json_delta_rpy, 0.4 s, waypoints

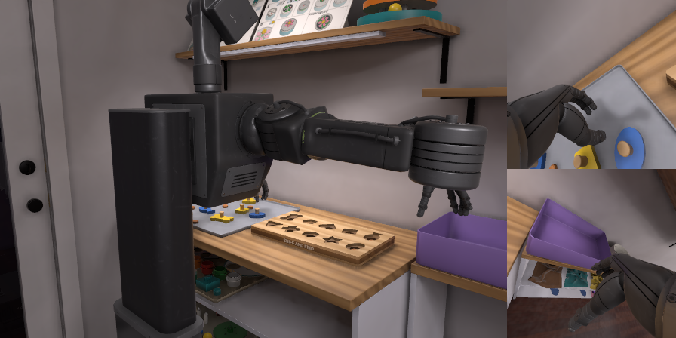R 401 -399 218, 0 1 -100, 85 -52 0, 81, tips 13 -10 103, 18 89 104, 3 90 105, -11 90 102, -24 88 86. L 628 389 69, 0 -1 -100, -98 -22 0, 37, tips 12 -15 105, 20 -64 105, 6 -64 106, -9 -34 55, -18 -33 50. Base. Camera -526 -718 480, 70 69 -18, 70 -71 -1

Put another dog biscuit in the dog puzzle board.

{"right": {"position": {"x": 0.2, "y": -0.7, "z": -0.4}}, "left": {"position": {"x": 21.3, "y": 83.0, "z": -6.6}, "rotation": {"roll": 0.5, "pitch": 0.1, "yaw": 16.4}, "thumb": {"thumb_x": 0.1, "thumb_y": 0.2, "thumb_z": -0.2}, "index": {"index_x": 0.0, "index_y": -0.1, "index_z": 0.0}, "middle": {"middle_x": 0.0, "middle_y": -0.1, "middle_z": 0.0}, "ring": {"ring_x": -0.1, "ring_y": -0.6, "ring_z": -0.6}, "little": {"little_x": 0.2, "little_y": 0.0, "little_z": -0.5}}, "base": {"forward": -0.6, "left": 0.3, "turn_left": 0.0}}
